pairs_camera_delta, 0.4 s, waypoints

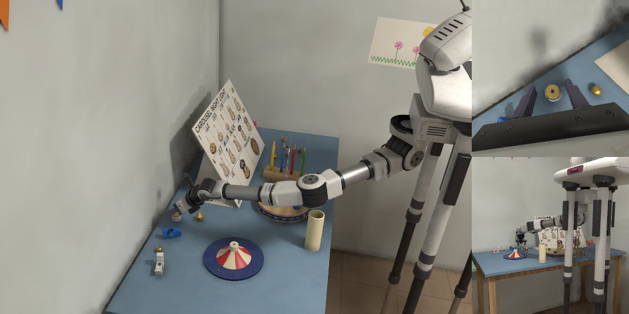R -228 198 1737, -59 38 71, 59 -40 70, 56. Base. Camera 1912, 3 -86 -51

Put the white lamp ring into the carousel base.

position x=-1 y=+21 z=+14 rotation rx=+0.0 ry=-0.4 rz=-0.3 | base forward=+0 left=+0 turn_left=+0.0
